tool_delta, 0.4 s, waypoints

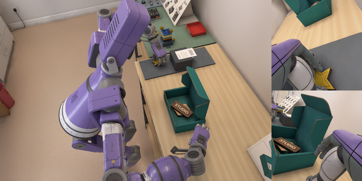R 172 928 481, -2 89 45, 53 -37 76, 52, tips 15 13 125, 21 80 125, 4 80 125, -12 81 122. L 47 1013 1048, 0 100 0, -57 0 82, 33, tips 15 -9 124, 23 -57 126, 3 -58 127, -13 -50 122. Base. Camera 1898, -8 77 63, 100 10 0

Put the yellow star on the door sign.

R499500500500500500501t500501500i500498500m500499500r500501500 L500500470499500500485t501477497i498512495m501509496r500500500 B500500500
